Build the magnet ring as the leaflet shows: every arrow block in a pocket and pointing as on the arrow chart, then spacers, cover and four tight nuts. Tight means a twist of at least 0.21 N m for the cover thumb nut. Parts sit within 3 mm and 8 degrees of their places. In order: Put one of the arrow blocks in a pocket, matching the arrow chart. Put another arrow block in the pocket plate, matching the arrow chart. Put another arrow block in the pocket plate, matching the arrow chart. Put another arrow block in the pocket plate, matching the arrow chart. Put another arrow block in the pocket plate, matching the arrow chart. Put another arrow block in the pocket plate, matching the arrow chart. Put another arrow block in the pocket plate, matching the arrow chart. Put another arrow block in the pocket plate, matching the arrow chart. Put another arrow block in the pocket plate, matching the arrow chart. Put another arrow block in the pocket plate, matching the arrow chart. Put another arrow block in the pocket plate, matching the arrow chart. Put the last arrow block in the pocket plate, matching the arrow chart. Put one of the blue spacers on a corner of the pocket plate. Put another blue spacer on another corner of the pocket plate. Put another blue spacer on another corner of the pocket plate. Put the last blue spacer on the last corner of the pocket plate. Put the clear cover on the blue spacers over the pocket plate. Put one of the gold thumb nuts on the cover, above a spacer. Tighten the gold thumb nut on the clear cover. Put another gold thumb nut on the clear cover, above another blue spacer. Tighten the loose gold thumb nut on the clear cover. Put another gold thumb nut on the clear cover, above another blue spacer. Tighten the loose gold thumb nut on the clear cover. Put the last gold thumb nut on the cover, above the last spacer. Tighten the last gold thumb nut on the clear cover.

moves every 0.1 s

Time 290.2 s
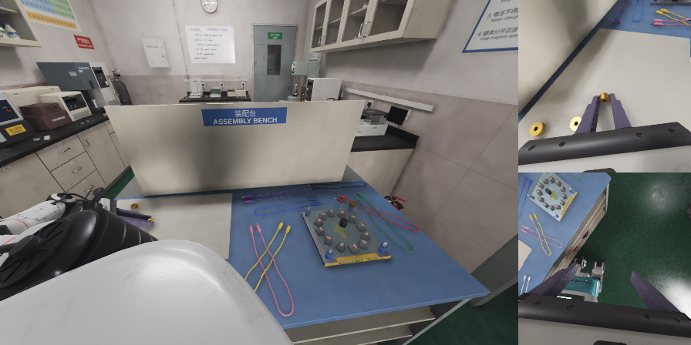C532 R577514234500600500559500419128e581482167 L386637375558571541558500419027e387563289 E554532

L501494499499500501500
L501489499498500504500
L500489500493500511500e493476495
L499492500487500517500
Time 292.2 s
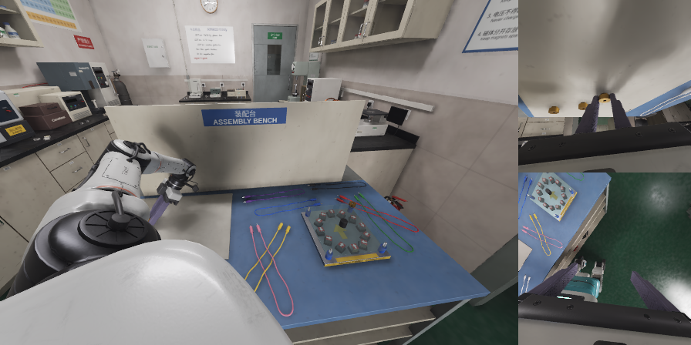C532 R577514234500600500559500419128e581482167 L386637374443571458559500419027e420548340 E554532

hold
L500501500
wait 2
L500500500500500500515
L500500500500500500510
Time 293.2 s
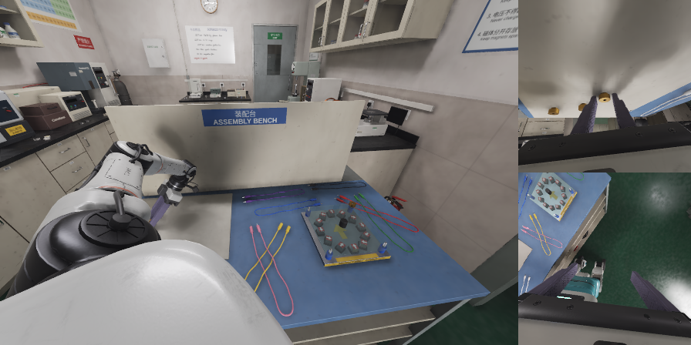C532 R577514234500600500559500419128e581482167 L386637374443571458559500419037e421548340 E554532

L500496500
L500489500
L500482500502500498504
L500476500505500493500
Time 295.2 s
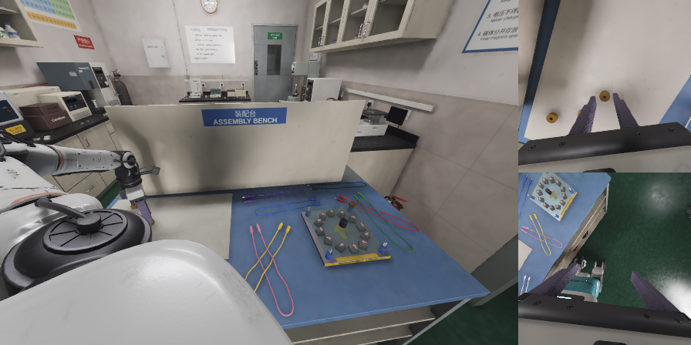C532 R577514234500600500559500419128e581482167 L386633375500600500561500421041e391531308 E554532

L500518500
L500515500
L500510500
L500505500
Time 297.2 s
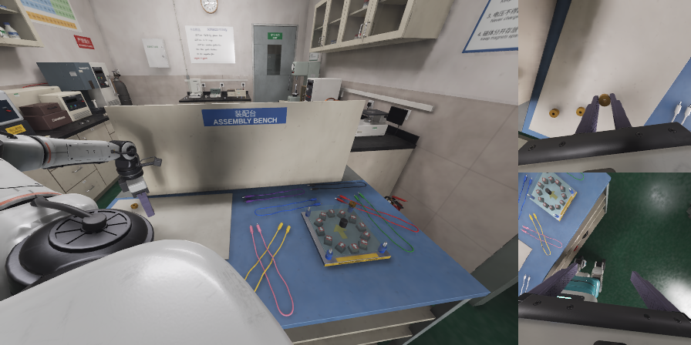C532 R577514234500600500559500419128e581481167 L394621373499600501565501424027e389526304 E554532

L550485490499492499500
L556495487499490499500
L558500487499489499500
L558500487500490499500e505498510
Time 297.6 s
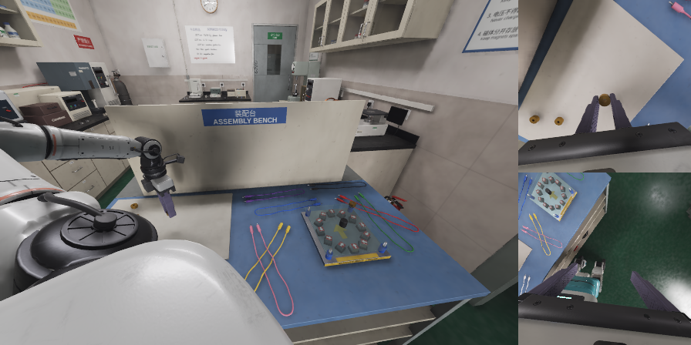C532 R577514234500600500559500419128e581482167 L418619368499600500576501435027e391521304 E554532

L559500487500490499500e505502512
L559500487500490499500e508503517
L558501487499490499500e510506521
L558500487500489500500e513509525
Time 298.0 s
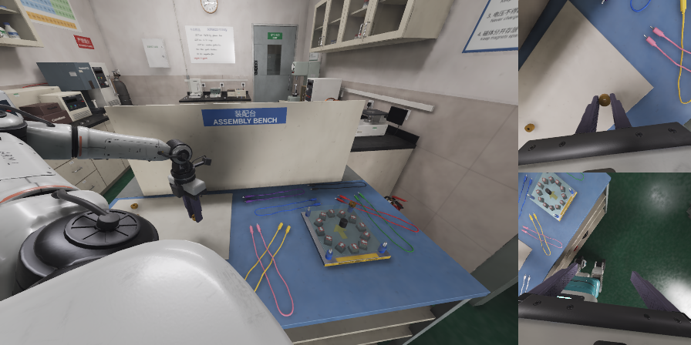C532 R577514234500600500559500419128e581482167 L441619363500600500584500445027e394522311 E554532

L558500487500489500500e515513528
L558500487500490499500e517517529
L558500487500490499500
L558500487500489500500
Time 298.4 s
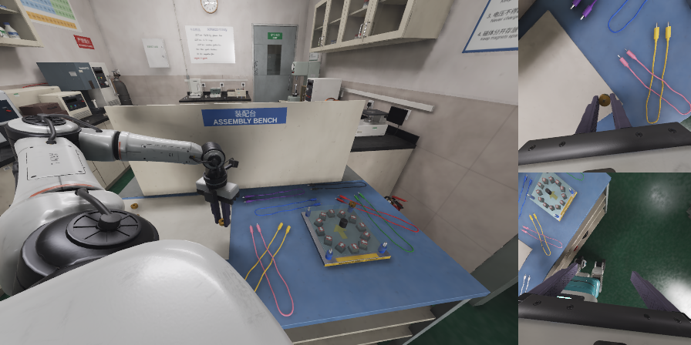C532 R577514234500600500559500419128e581482167 L470619356499600500592501461027e402529325 E554532

L559500487500489500500
L558501487500490499500
L558501487500490499500
L558500488500490499500
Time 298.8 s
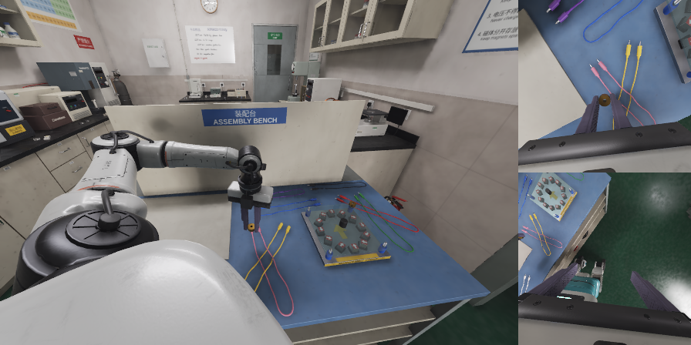C532 R577514234500600500559500419128e581482167 L496619350500600500597500476027e419542339 E554532

L558499488500490499500
L558500487500489499500
L558500487500489500500e558520514
L558500487500490500500
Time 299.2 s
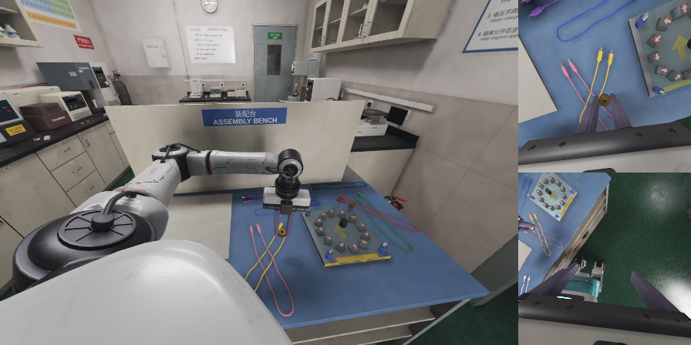C532 R577514234500600500559500419128e581482167 L521619345499600499600501492027e443554348 E554532

L558500487501490499500
L558500487501490499500
L556499488500491499500
L552500488500491499500
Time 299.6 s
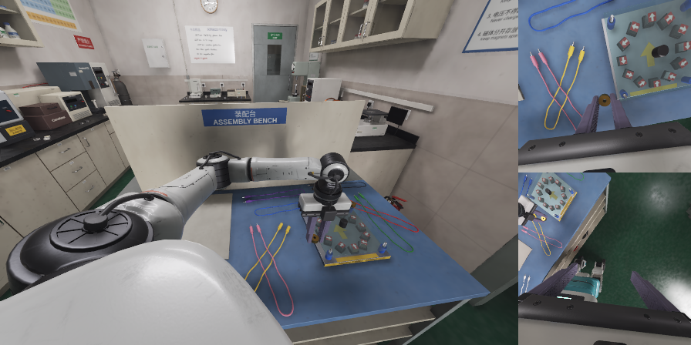C532 R577514234500600500559500419128e581482167 L546619339500600499600501507027e469559348 E554532

L543502490501493499500
L531505493501495499500
L516508497500497499500
L505510499
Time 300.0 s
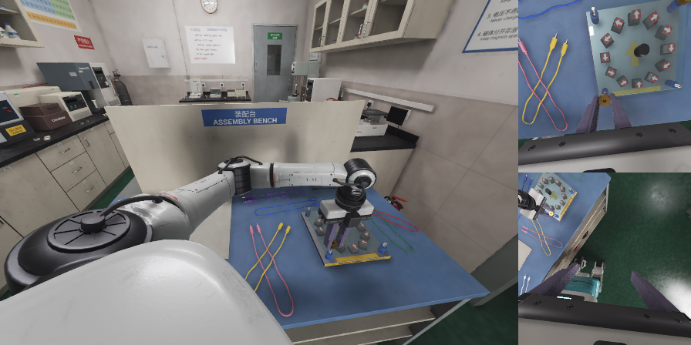C532 R577514234500600500559500419128e581482167 L558622336500600500599500514027e483561344 E554532

L501508500
hold
hold
hold
L499502501
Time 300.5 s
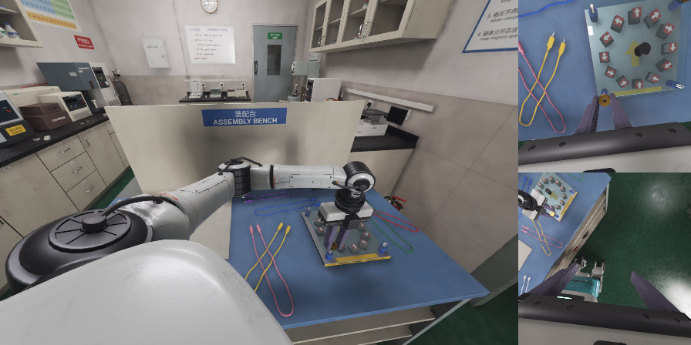C532 R577514234500600500559500419128e581482167 L558624336500600500599500514027e483562344 E554532

L499505501500499501500
L500507501
L500507500
L500507500
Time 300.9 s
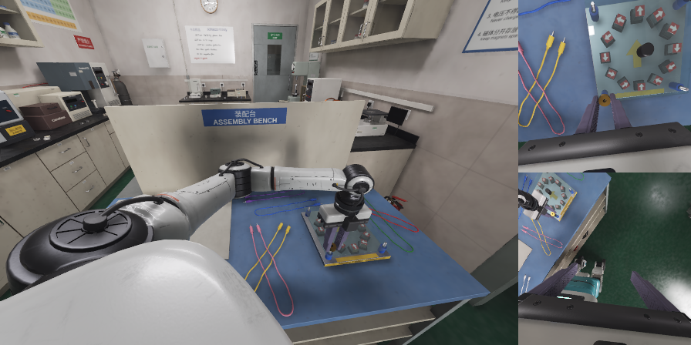C532 R577514234500600500559500419128e581482167 L558626337499600500599501515027e483563343 E554532

L500507500
L500504500
hold
hold
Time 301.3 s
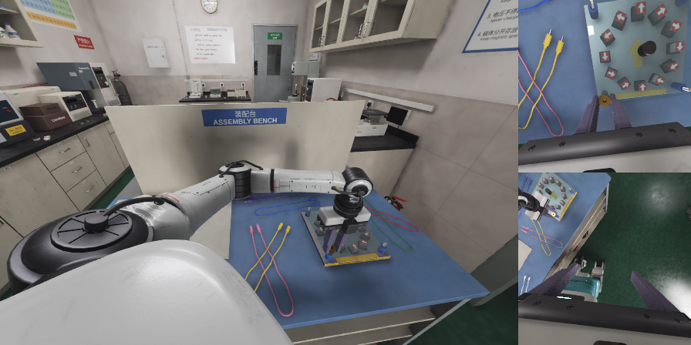C532 R577514234500600500559500419128e581482167 L558628337500600500599500515027e483564343 E554532

L500500500501524500500
L500501500500548500500
L500501500500555500500
L499501501500556500500
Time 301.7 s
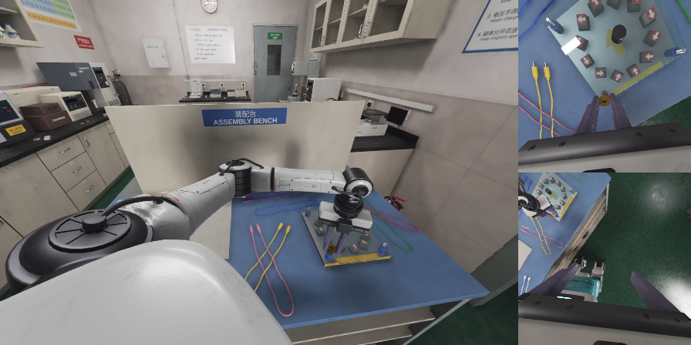C532 R577514234500600500559500419128e581482167 L558628337500600500595500469027e483562344 E554532

L500501501500556500500
L500501500500556500500
L500501500500556500500
L500501500500556500500
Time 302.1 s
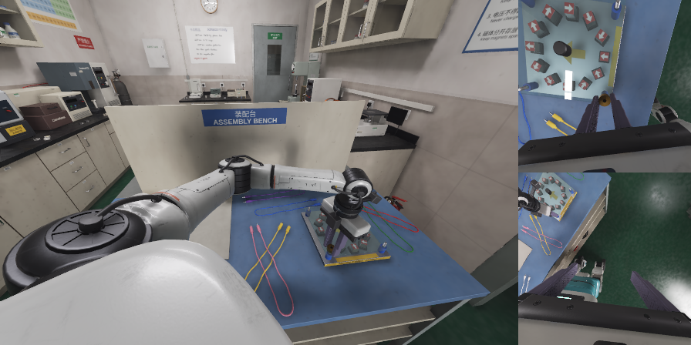C532 R577514234500600500559500419128e581482167 L558628337500600500529500404027e483560344 E554532

L500501500500556501500
L500501500500556501500
L500501500500556500500
L500501500500556500500
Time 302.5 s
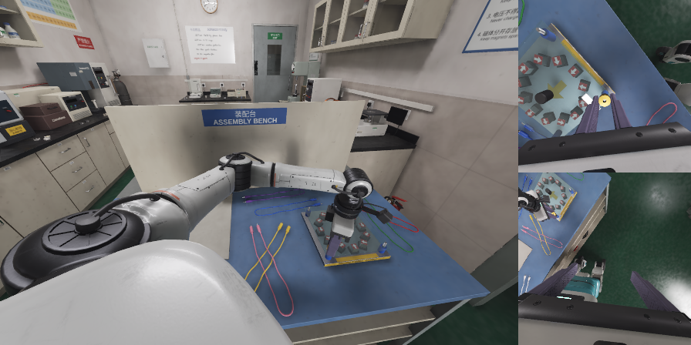C532 R577514234500600500559500419128e581482167 L558628337500600501447501416027e483558345 E554532

L500501500500556501500
L500501500500556501500
L500501500500556501500
L500501500499556501500
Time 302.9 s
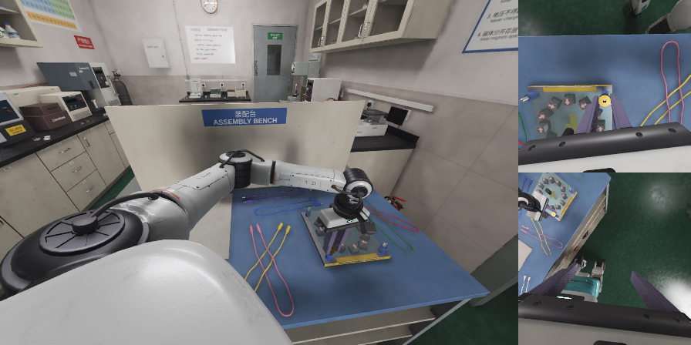C532 R577514234500600500559500419128e581482167 L558628337500600501401500485027e484556345 E554532

L500501500499556501500
L499501500500556500500
L499501500500556500500
L499501500500556501500
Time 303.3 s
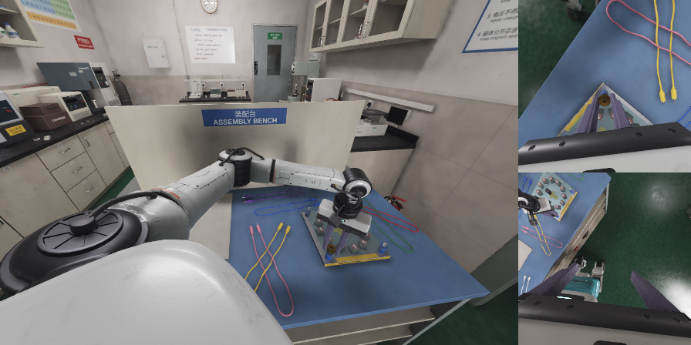C532 R577514234500600500559500419128e581482167 L558628337500600500424500565027e483555345 E554532

L500501500500556501500
L500501500500552501500
L499501500500533500500
hold
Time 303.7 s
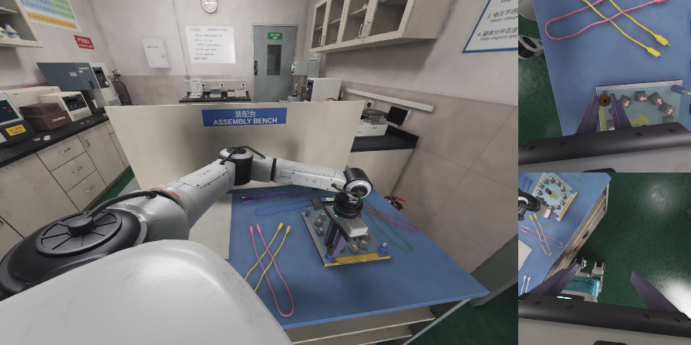C532 R577514234500600500559500419128e581482167 L558628337500600500484500599027e484554346 E554532

hold
hold
L499501500500500501515
L499501500500500501511
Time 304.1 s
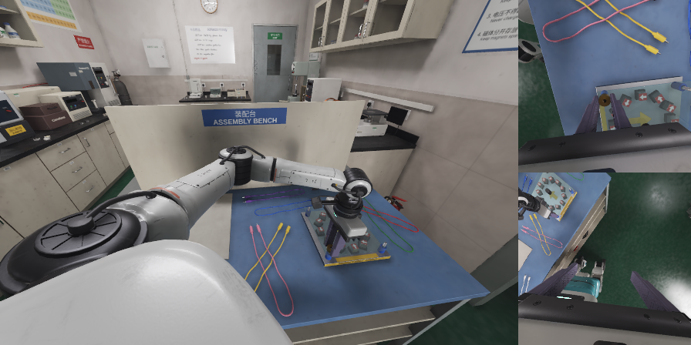C532 R577514234500600500559500419128e581482167 L558628337500600500486500599027e484554345 E554532

hold
hold
hold
hold
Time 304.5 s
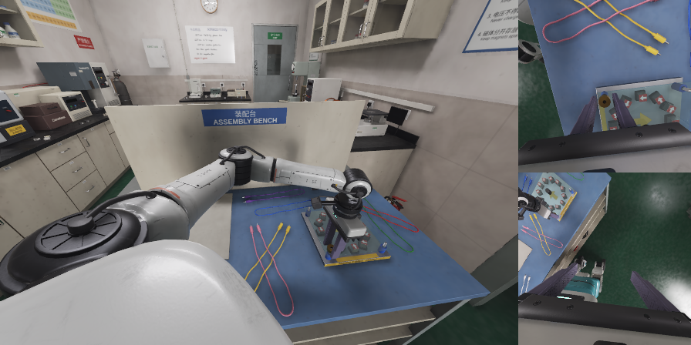C532 R577514234500600500559500419128e581482167 L558629337499600500486500599038e484554345 E554532

L501499500500487499500
L501499500501464499500
L500500501500449500500
L501500500500445500500
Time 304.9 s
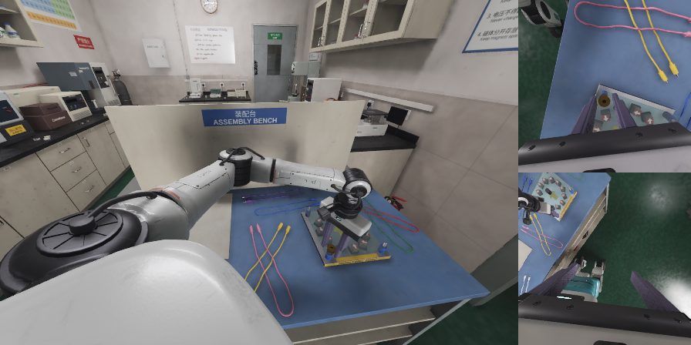C532 R577514234500600500559500419128e581482167 L558628337500600500443500582038e483555345 E554532

L500501500500444500500
L500501500500443500500
L500500500500443500500e500500500
L500500500500444500500
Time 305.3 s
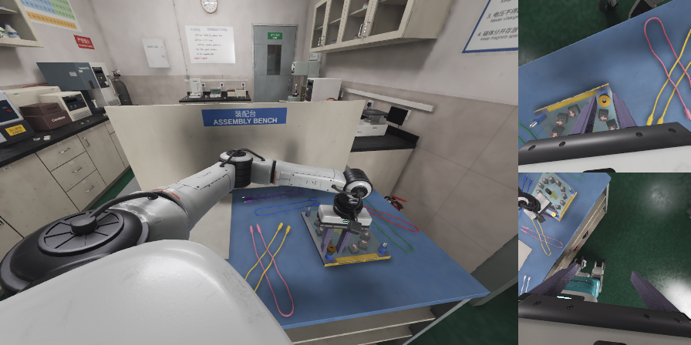C532 R577514234500600500559500419128e581482167 L558629337499600500400499499038e484556345 E554532

L500500500500444500500
L500501500500444500500
L500501500501444499500
L500500500501444499500
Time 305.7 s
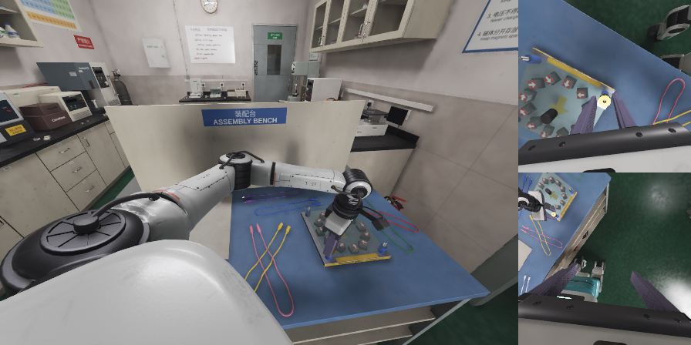C532 R577514234500600500559500419128e581482167 L558629337500600501435500424038e483557345 E554532

L500500500500444500500
L500500500500444500500
L500500500500443500500
L500501500500443500500
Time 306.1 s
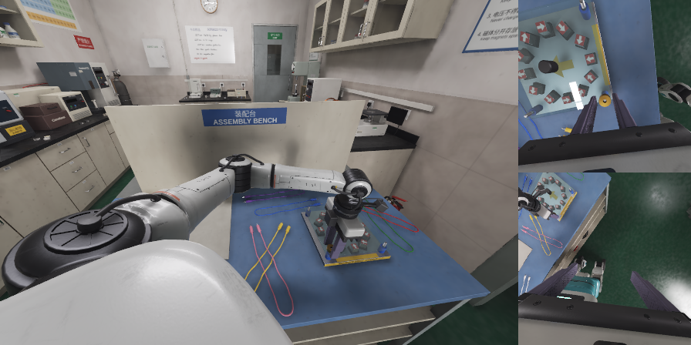C532 R577514234500600500559500419128e581482167 L558629337499600500516500401038e483559344 E554532

L500501500500444500500
L500500500501444500500
L500500500501444500500
L500501500500444499500
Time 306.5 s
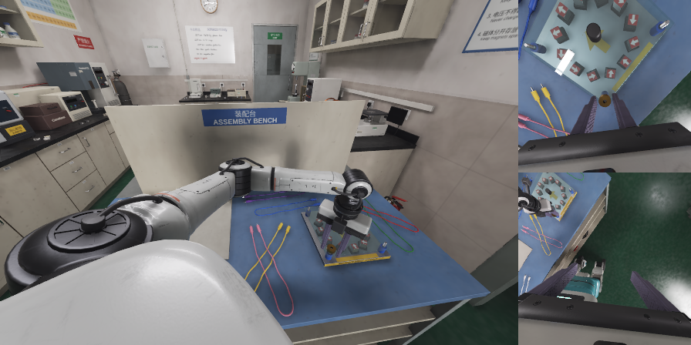C532 R577514234500600500559500419128e581482167 L558629337499600500585501448038e483562344 E554532

L500500500500444499500
L499500500500444500500
L500501500500444500500
L501501500500444500500
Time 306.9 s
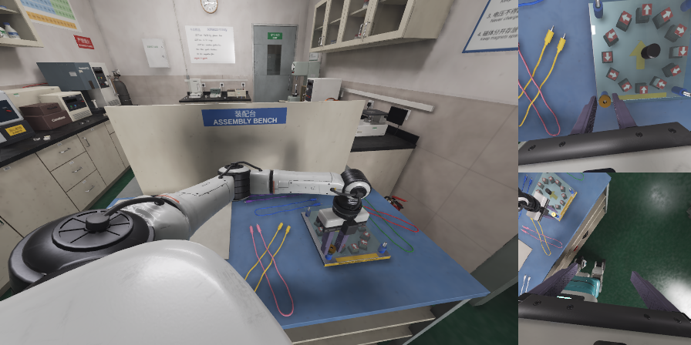C532 R577514234500600500559500419128e581482167 L558629337500600500595500530038e483564343 E554532

L500501500500444500500
L500500500500444500500e501503499
L500500500500456500463
L500500500500479500500
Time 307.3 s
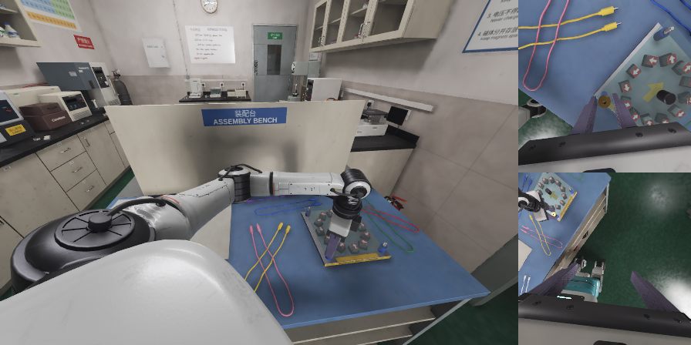C532 R577514234500600500559500419128e581482167 L558629337500600500552500585038e483566342 E554532

L500500499
hold
hold
L500500500
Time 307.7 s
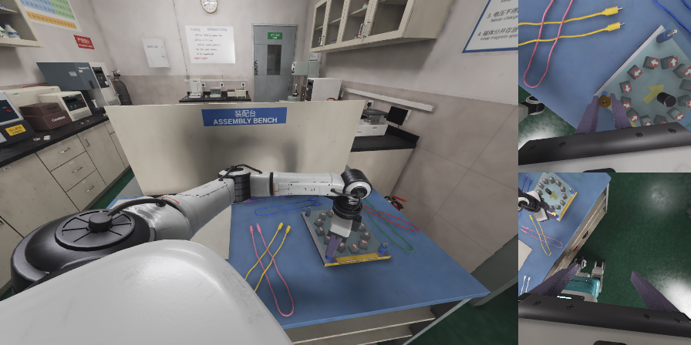C532 R577514234500600500559500419128e581482167 L558629337500600500551500586027e483566342 E554532

L500500500500513500500
L500500500500536500500
L500500500500551500500
L500500500500555500500
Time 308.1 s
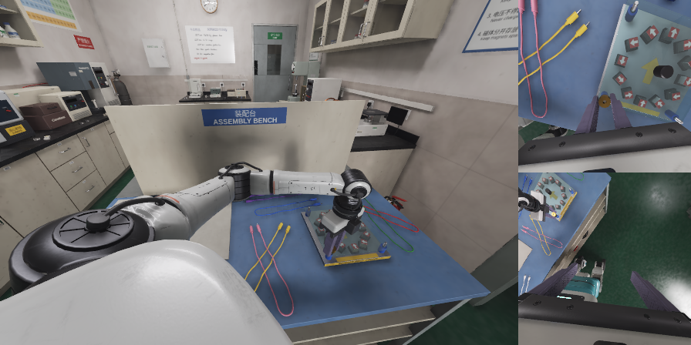C532 R577514234500600500559500419128e581482167 L558629337500600500590500544027e483565343 E554532

L500500500500556501500
L500500500500557501500
L500500500500556500500
L499500500500556500500
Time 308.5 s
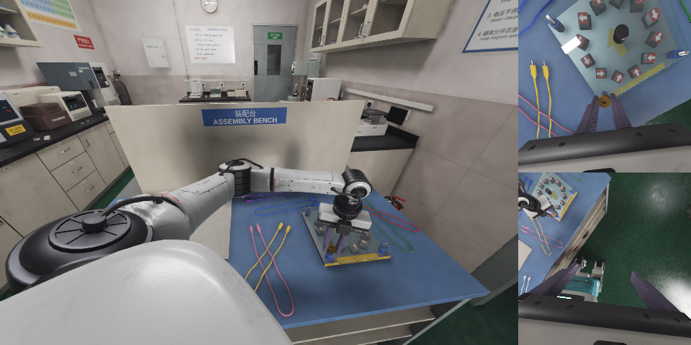C532 R577514234500600500559500419128e581482167 L558629337500600500592500461027e483562344 E554532

L499500500500556500500
L499500500500556501500
L499500500500557501500
L499500500500557500500
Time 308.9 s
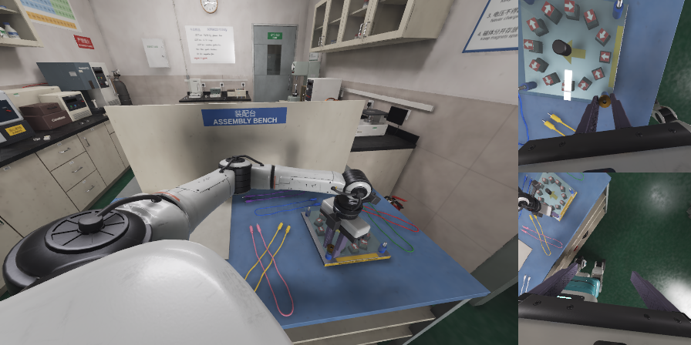C532 R577514234500600500559500419128e581482167 L558629337500600500530500405027e483560344 E554532

L499500500500556500500
L499500500500556501500
L499500500500556501500
L499500501500556500500
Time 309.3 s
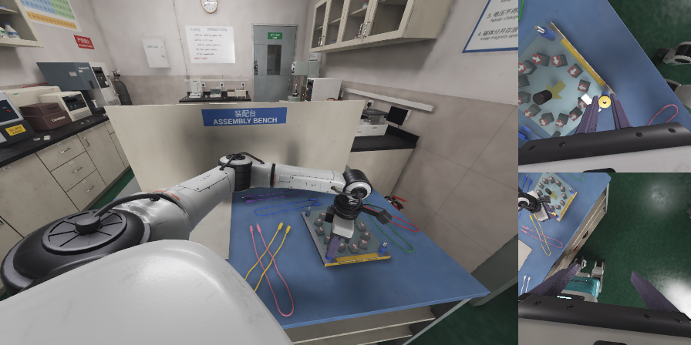C532 R577514234500600500559500419128e581482167 L558629337500600500448500415027e483558345 E554532

L499500501500556500500
L499500501500556501500
L499500501500557501500
L499500501500557500500
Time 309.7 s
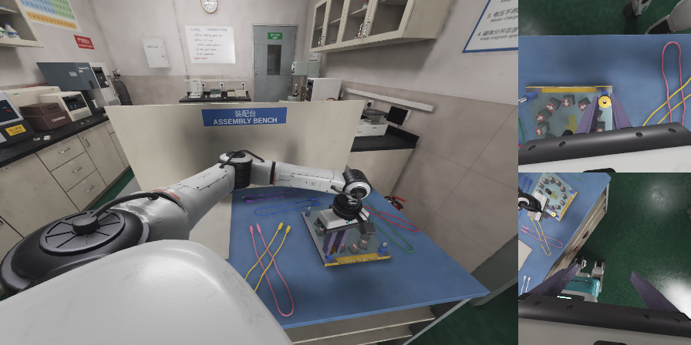C532 R577514234500600500559500419128e581482167 L558629337500600500401500485027e483557345 E554532

L499500501500556500500
L499500501501556501500
L500500501501556500500
L500500501500556500500
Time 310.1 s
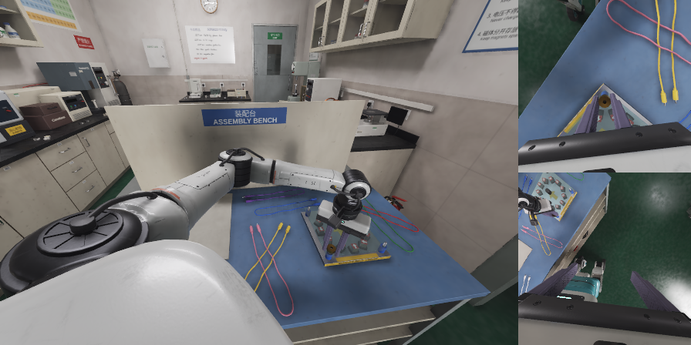C532 R577514234500600500559500419128e581482167 L558629337500600500424500565027e483555345 E554532

L500500501500556501500
L500500501500556500500
L500500501500544500500
L500500501501521500500
